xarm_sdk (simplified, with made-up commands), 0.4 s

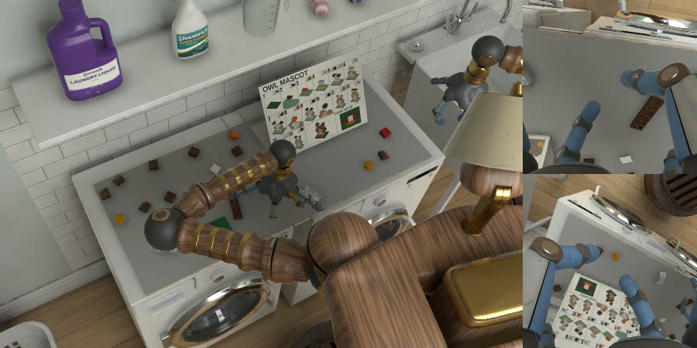R 531 -319 384, 0 0 -100, 0 100 0, 44, tips 0 -32 179, 146 0 158, 0 32 179, -146 0 158. L 518 231 94, -2 1 -100, -93 38 3, 45, tips 0 32 179, 146 0 158, 0 -32 179, -146 0 158. Base. Camera -360 587 1674, 53 -18 -83, -25 -97 5
right.set_servo_cartesian([531.2, -318.6, 384.3, -179.9, -0.1, 180.0])
right.set_gripper_position(190)
right.move_thumb(0.0, -31.6, 179.0)
right.move_index(145.8, 0.0, 157.6)
right.move_middle(0.0, 31.6, 178.7)
right.move_ring(-145.8, 0.0, 157.6)
left.set_servo_cartesian([517.6, 231.0, 93.7, 178.5, 0.2, -112.2])
left.set_gripper_position(194)
left.move_thumb(0.0, 31.9, 179.1)
left.move_index(145.6, 0.0, 157.6)
left.move_middle(0.0, -32.2, 179.2)
left.move_ring(-146.1, 0.0, 157.5)
base.move(0.0, 0.0, 0.0)

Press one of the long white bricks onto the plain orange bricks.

right.set_servo_cartesian([531.2, -318.8, 383.8, -180.0, -0.1, 180.0])
right.set_gripper_position(189)
right.move_index(146.5, 0.0, 157.0)
right.move_middle(0.0, 31.2, 178.3)
right.move_ring(-146.5, 0.0, 157.0)
left.set_servo_cartesian([555.1, 125.5, 86.7, 179.9, -0.2, -133.9])
left.set_gripper_position(192)
left.move_thumb(0.0, 32.1, 178.2)
left.move_index(145.1, 0.0, 158.3)
left.move_middle(-0.1, -31.8, 179.1)
left.move_ring(-145.5, 0.0, 157.9)
base.move(-0.1, 0.1, 0.0)
